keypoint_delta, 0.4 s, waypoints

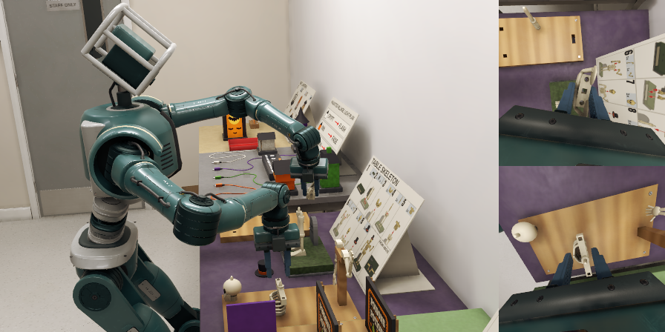R 38 672 1252, 1 100 0, 100 -1 9, 36. L 161 590 1606, 7 92 38, 98 1 -21, 26. Base. Camera 775, -2 30 96, 100 5 0

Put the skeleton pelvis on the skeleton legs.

R500500500 L475475426452500512502500491 B500500500
